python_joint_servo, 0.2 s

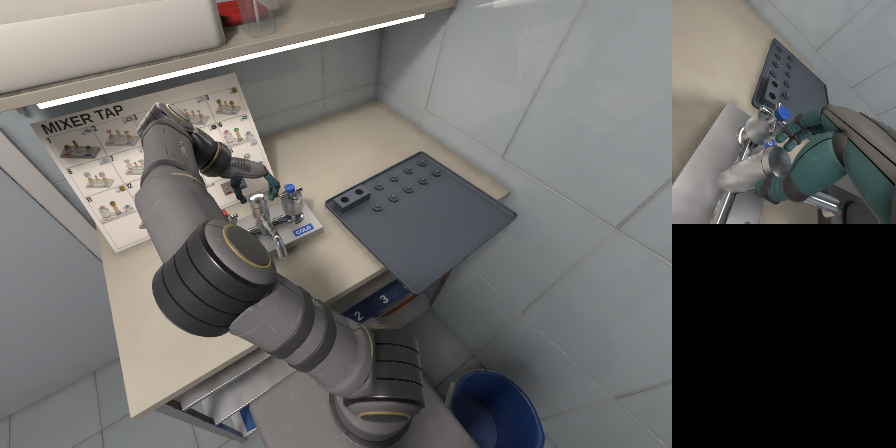R joints 127 -39 117 79 -2 90 103, 480 -6 136, 0 0 -100, -32 -95 0, 45, tips 12 11 105, 20 68 105, 5 68 106. Torso joints 464. Base. Head -34 50. Camera 4 116 592, 53 -36 -76, -56 -83 0
arm.servo_j([2.210, -0.684, 2.046, 1.378, -0.032, 1.565, 1.795])
arm.gripper.move(0.045)
arm.move_thumb(0.012, 0.011, 0.105)
arm.move_index(0.020, 0.068, 0.105)
arm.move_middle(0.005, 0.068, 0.106)
torso.move(0.464)
base.move(0.000, 0.000, 0.000)
head.move(-0.600, 0.871)

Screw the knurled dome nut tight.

arm.servo_j([1.972, -0.402, 2.003, 1.697, -0.298, 1.165, 1.509])
head.move(-0.602, 0.872)
